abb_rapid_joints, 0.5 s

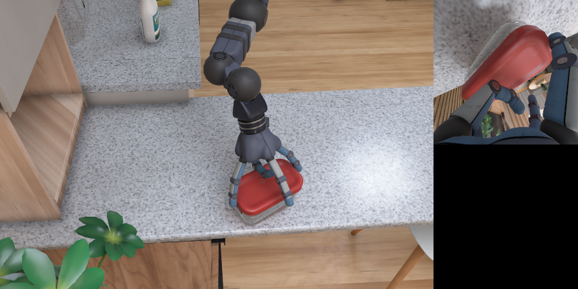R joints 35 18 76 -64 -67 13, 439 -115 91, 39 15 -91, 87 26 42, 43, tips 0 27 97, 92 0 144, 0 86 147, -92 0 143. Torso joints 546. Base. Camera 936 -353 842, -64 15 -75, 23 97 0
MoveAbsJ [34.5,18.5,75.6,-63.8,-67.0,12.8], vmax, fine, tool0;
g_MoveTo 42.6;
Set_thumb [0.0,27.1,97.0];
Set_index [92.0,0.0,143.5];
Set_middle [0.0,85.7,146.7];
Set_ring [-92.2,0.0,143.4];
Set_torso [545.9];
Set_base [0.0,0.0,0.0];

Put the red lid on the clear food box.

MoveAbsJ [35.8,20.1,68.7,-61.2,-64.0,8.4], vmax, fine, tool0;
g_MoveTo 42.7;
Set_thumb [0.0,27.1,96.9];
Set_index [76.4,0.0,149.5];
Set_middle [0.0,85.6,146.8];
Set_ring [-76.6,0.0,149.5];
Set_base [0.0,0.2,0.0];
